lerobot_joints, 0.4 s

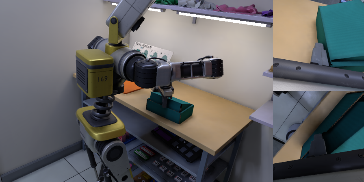R joints 93 15 -112 112 -104 68 -60, 358 -5 84, 13 4 -99, 35 93 8, 0. L joints 40 40 -54 71 -56 58 -90, 500 125 50, 11 -90 -43, -99 -12 0, 0. Torso joints 453. Base. Camera -428 -861 660, 52 76 -40, 84 -54 8
{"right_j1.pos": 93.1, "right_j2.pos": 15.2, "right_j3.pos": -112.0, "right_j4.pos": 111.6, "right_j5.pos": -103.7, "right_j6.pos": 68.1, "right_j7.pos": -59.6, "right_grip.pos": 0, "left_j1.pos": 40.3, "left_j2.pos": 40.2, "left_j3.pos": -54.4, "left_j4.pos": 70.6, "left_j5.pos": -55.9, "left_j6.pos": 58.4, "left_j7.pos": -89.6, "left_grip.pos": 0, "t1.pos": 452.7, "forward.pos": 0.0, "left.pos": 0.0, "turn_left.pos": 0.0}

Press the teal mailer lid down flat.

{"right_j1.pos": 93.2, "right_j2.pos": 15.4, "right_j3.pos": -112.0, "right_j4.pos": 112.4, "right_j5.pos": -103.9, "right_j6.pos": 68.3, "right_j7.pos": -58.9, "right_grip.pos": 0, "left_j1.pos": 44.8, "left_j2.pos": 49.3, "left_j3.pos": -58.6, "left_j4.pos": 88.7, "left_j5.pos": -64.8, "left_j6.pos": 46.6, "left_j7.pos": -66.6, "left_grip.pos": 0, "t1.pos": 452.7, "forward.pos": 0.0, "left.pos": 0.1, "turn_left.pos": 0.0}
